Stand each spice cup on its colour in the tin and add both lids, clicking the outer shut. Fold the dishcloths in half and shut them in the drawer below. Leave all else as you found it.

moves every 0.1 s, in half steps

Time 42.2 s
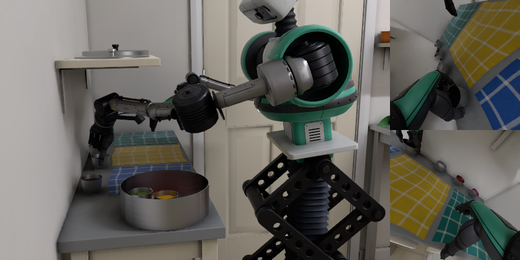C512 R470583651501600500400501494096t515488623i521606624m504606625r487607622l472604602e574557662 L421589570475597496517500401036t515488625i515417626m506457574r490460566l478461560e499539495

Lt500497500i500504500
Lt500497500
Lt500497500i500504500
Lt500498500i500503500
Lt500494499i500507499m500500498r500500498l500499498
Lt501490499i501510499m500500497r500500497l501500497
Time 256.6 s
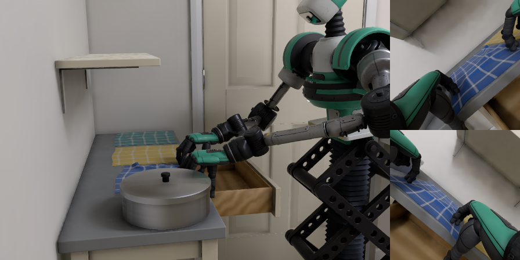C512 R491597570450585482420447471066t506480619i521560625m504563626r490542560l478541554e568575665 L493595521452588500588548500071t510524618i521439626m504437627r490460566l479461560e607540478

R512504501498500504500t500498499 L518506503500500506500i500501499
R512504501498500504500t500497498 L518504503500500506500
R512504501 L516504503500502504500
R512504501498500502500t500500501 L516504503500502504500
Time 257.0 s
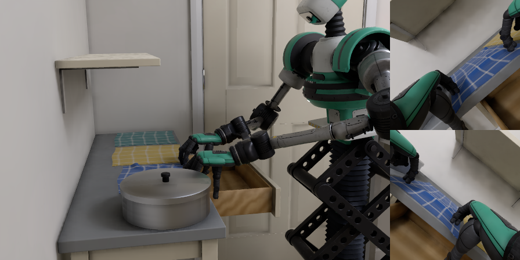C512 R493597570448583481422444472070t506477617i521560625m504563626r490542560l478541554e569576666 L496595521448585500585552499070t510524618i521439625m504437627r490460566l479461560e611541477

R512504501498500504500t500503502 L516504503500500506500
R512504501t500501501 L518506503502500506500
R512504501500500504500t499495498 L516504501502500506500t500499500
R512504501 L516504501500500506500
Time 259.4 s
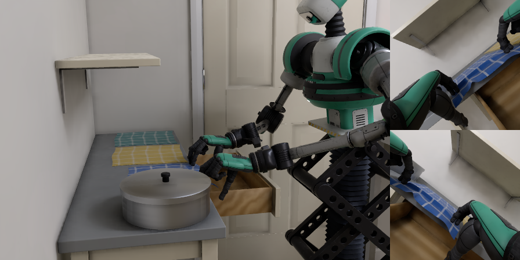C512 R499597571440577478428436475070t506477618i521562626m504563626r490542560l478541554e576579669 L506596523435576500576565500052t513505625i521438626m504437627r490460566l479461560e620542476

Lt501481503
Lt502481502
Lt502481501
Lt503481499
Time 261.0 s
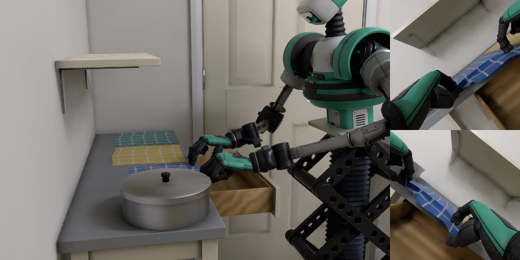C512 R499597571440577478428436475035t510512627i521562626m504563626r490542560l478541554e576579669 L506596523435576501576565500000t521445618i522433627m504438626r490460566l479461560e620542476

Rt503519498
Rt503518497
Rt503518495
Rt503518494
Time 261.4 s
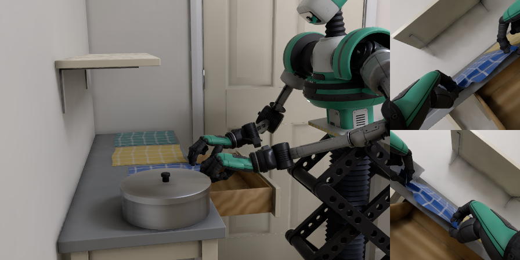C512 R499597571440577478428436475010t515538624i521562626m504563626r490542560l478541554e576579669 L506596523435576501576565500000t521444617i521432627m504438626r490460566l479461560e620542476

Rt503517493
Rt504516492 L502504500
R504504500t503515492 L504504500
R504504500500500500500t503513493 L504504502
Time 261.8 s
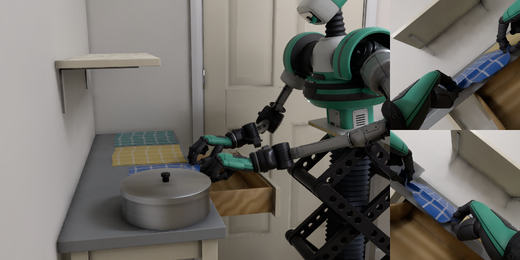C512 R500597571440577478427436475000t518553617i522564626m504564627r490542560l478541554e576579669 L506596523435576501576565500000t521444617i521432627m504438626r490460566l479461560e620542476

R504502500t502511494 L504504500
R506502500t502510495 L506504500
L506504500
R504502502
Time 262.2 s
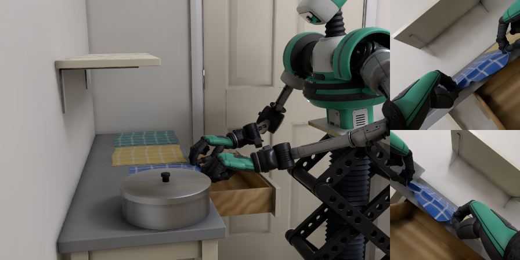C512 R501597571440577478428436475000t519558616i522566627m504564627r490542560l478541554e577579669 L507596523435576501576565500000t521444617i521432627m504437627r490460566l479461560e620542476

hold
R502502500i499494499
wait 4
Rt502506496
hold
hold
R502498500502500498500 L502498500500500498500
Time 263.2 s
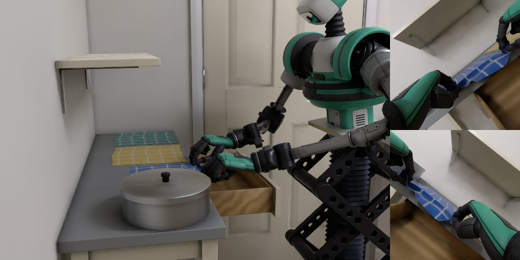C512 R501597572440577478428436475000t519559615i521567627m504564627r490542560l478541554e577579670 L507596523435576501576565500000t521444617i521432627m504436627r490460566l479461560e620542476

R502492500 L502492500500500496500
R500482500502500496500 L502484500500500494500
R500474502502500494500 L502474500500500494500
R500468502504500492500 L502468500500500490500
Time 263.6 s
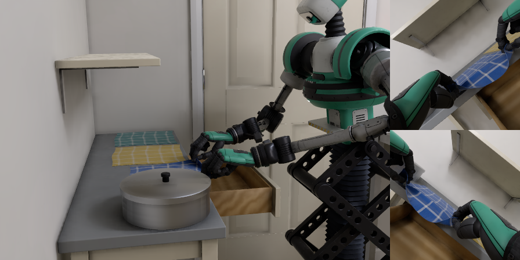C512 R501594572443579480425439473000t519559615i521567627m504562626r490542560l478541554e576579670 L508592523439579500579561499000t521443617i521432627m504440626r490460566l479461560e620539475

R502466502504498490500 L502466498499500486500
R504462502505498486500 L504462498499502484500
R504458504505498484500 L506458498499504484500
R508456504507496484500e470484497 L508454500499504482500
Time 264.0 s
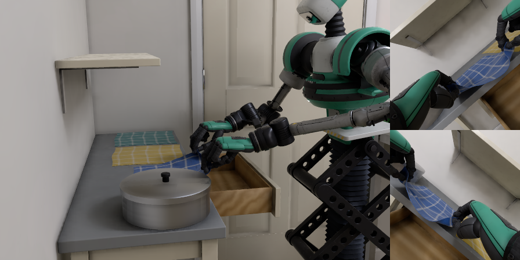C512 R502586572451585482420448470000t519559615i521567627m504562626r490542560l478541554e572577669 L509585523448585501585552498000t521443617i521432627m504440626r490460566l479461560e621533473

R510454504507496484500e470482495 L510454500499502482500
R508462504505498486500e476486493 L508462498501502486500
R506470502504498490500 L506470500502502490500
R504484502 L504484500
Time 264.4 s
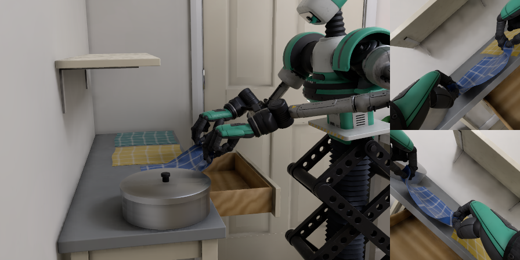C512 R504579573459590484417456466000t519559615i521567627m504562626r490542560l478541554e567574668 L511577523456590502590544496000t521443617i521432627m504440626r490460566l479461560e622527472

R500492500500500498500 L502494500500500498500
R500500502
hold
R500500500
hold
R500496500 L500496500
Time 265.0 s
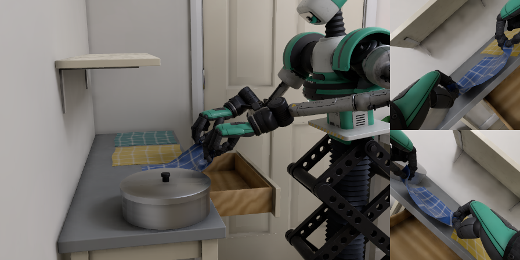C512 R504579573460590484416457467000t519559615i521567627m504562626r490542560l478541554e567574668 L511577523457590502590543496000t521443617i521432627m504440626r490460566l479461560e622527472

R500486502502500496500 L500486500500500496500
R500474502504498492500 L500472498500500492500
R502460504505498488500 L502460496499502486500
R502450504505498486500 L502450494499502484500
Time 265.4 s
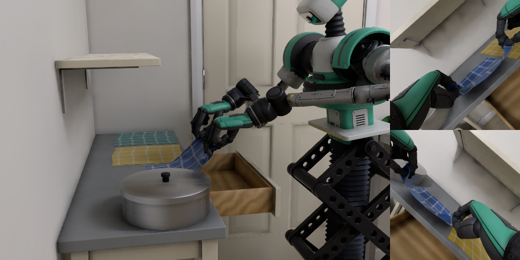C512 R505573574466593486414463465000t519559615i521567627m504562626r490542560l478541554e564572666 L512571522463593502593537495000t521443617i521432627m504440626r490460566l479461560e622525472

R504446504505496484500 L504446496499502482500
R506446504507496484500 L506446498499502482500
R506448504507498484500 L506446500499502482500
R506448504507498486500 L506448500499502484500t501492495
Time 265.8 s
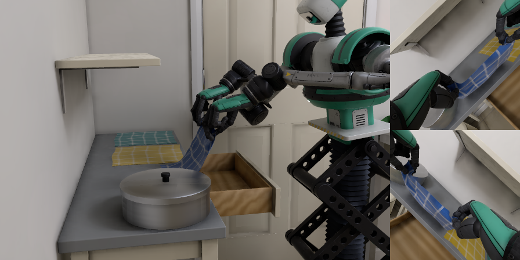C512 R506562575477597490411475461000t519559615i521567627m504561626r490542560l478541554e557568660 L513560522475597502597525494000t521443617i521432627m504440626r490460566l479461560e620522471

R508448504505498486500 L508448500499502484500
R512448503505498488500e467468475 L510448502499502486500
R514448503505498488500e461456484 L512448501497502486500
R514448503505500488500e460448490 L514450501497500486500
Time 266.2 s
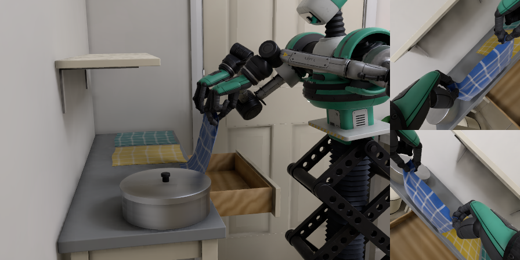C512 R509553575485599493410484459000t519559615i521567627m504561626r490542560l478541554e551561655 L516551522484599501598516492000t521443617i521432627m504440626r490460566l479461560e617521472

R514448503505500488500e462444490 L516448503499500486500
R516454501505498488500e466448491 L516452505499502486500
R514462501506498490500e474458493 L514462503499502488500
R510474502504500492500e484470495 L510474502
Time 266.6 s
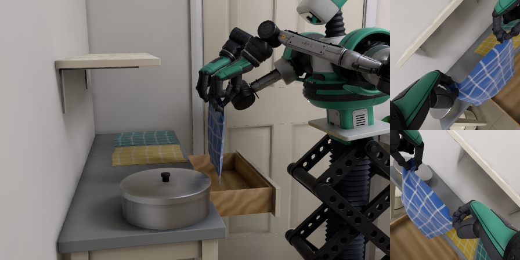C512 R512542576494600498409493458000t520559615i521567627m504561626r490542560l478541554e544551653 L520541523494600501599506491000t521443617i521432627m504440626r490460566l479461560e613520472

Re492486498 L504486500500500496500
R502496500
hold
hold
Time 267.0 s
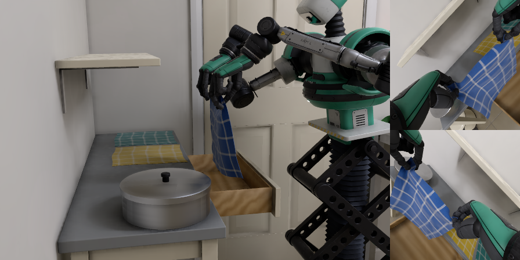C512 R513541576495600498409495458000t520559615i521567627m504561626r490542560l478541554e543549653 L520540523495600500599505491000t521443617i521432627m504440626r490460566l479461560e612520472

hold
L502500502
hold
hold
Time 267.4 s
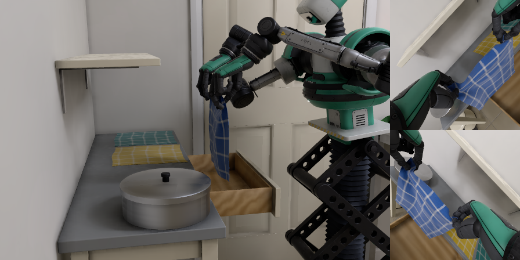C512 R513541576495600498409495458000t520559615i521567627m504561626r490542560l478541554e543549653 L520540523495600500599505491000t521443617i521432627m504440626r490460566l479461560e612519472

hold
hold
hold
hold
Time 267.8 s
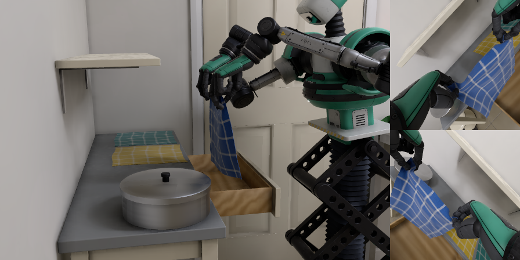C512 R513541576495600498409495458000t520559615i521567627m504561626r490542560l478541554e543549653 L520540523495600500599505491000t521443617i521432627m504440626r490460566l479461560e612519472

hold
hold
B497495500
B491486500
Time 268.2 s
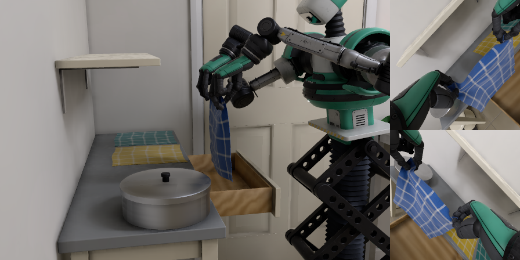C512 R513542577495600498409495458000t520559615i521567627m504561626r490542560l478541554e543549654 L520540523495600501599505491000t521443617i521432627m504440626r490460566l479461560e612519473

B484475500
B478467500
B475463500
B476463501
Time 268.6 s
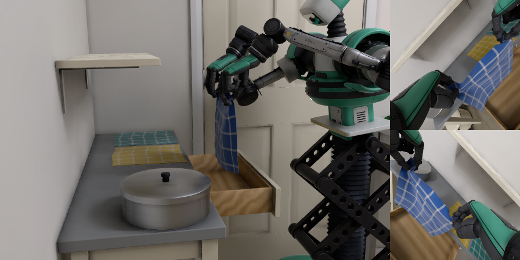C512 R520541593495600498409494458000t520559615i521567627m504561626r490542560l478541554e549549667 L528539540495600500599505491000t521443617i521432627m504440626r490460566l479461560e618519487

B480468501
B485477500
B492489500
hold
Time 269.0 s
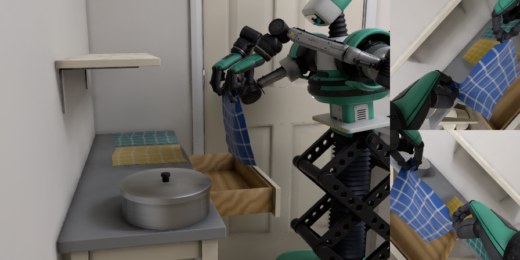C512 R524541603495600497409494458000t520559615i521567627m504561626r490542560l478541554e554549678 L532539549495600500599505491000t521443617i521432627m504440626r490460566l479461560e623520498

hold
hold
hold
hold
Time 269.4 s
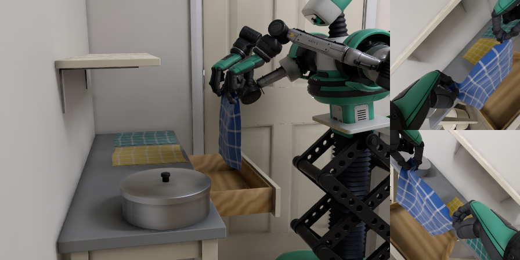C512 R524542601495600498409495458000t520559615i521567627m504561626r490542560l478541554e554549678 L531540547495600501600505491000t521443617i521432627m504440626r490460566l479461560e623520497

hold
L500500498
hold
hold
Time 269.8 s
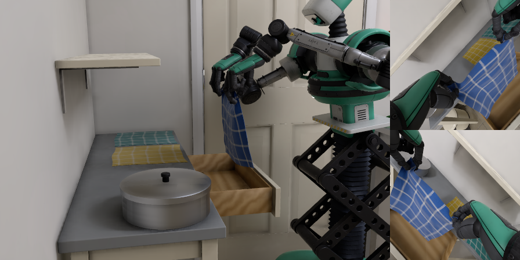C512 R524542601495600498409495458000t520559615i521567627m504561626r490542560l478541554e554549678 L531540548495600501600505491000t521443617i521432627m504440626r490460566l479461560e623520498

hold
hold
hold
hold
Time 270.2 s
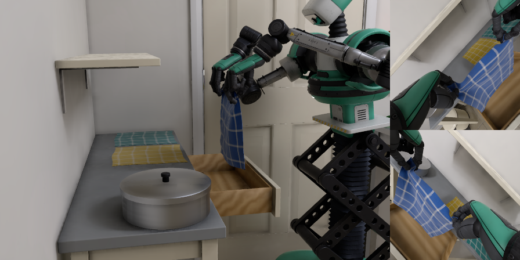C512 R524541601495600498409495458000t520559615i521567627m504561626r490542560l478541554e554549678 L531540548495600500600505491000t521443617i521432627m504440626r490460566l479461560e623520498

hold
hold
hold
hold
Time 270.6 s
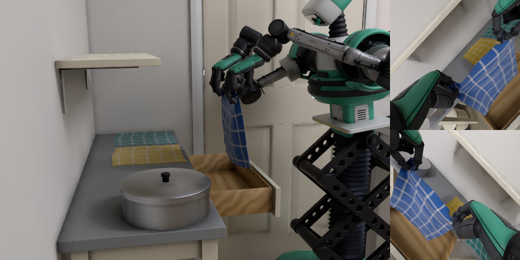C512 R524541601495600498409495458000t520559615i521567627m504561626r490542560l478541554e554549678 L531540548495600500600505491000t521443617i521432627m504440626r490460566l479461560e623520498

hold
hold
hold
hold
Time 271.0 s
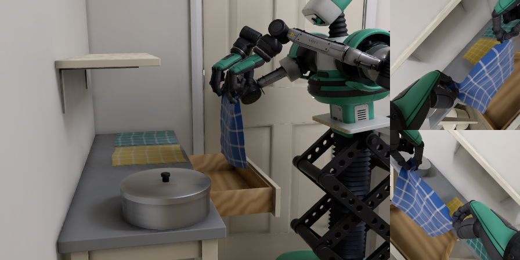C512 R524541601495600498409495458000t520559615i521567627m504561626r490542560l478541554e554549678 L531540548495600500600505491000t521443617i521432627m504440626r490460566l479461560e623520498

hold
hold
hold
hold
